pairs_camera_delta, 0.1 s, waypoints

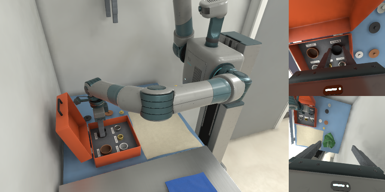R -173 -417 1010, -2 82 57, -39 -53 75, 128. L -216 175 963, -1 82 57, -31 -55 78, 45. Base. Camera 749, 2 -82 -57

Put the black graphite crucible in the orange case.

R: position x=+0 y=+0 z=+0 | L: position x=+0 y=+9 z=+7 rotation rx=-0.2 ry=-0.3 rz=+0.1 grip=-3 | base forward=+1 left=+0 turn_left=-0.1
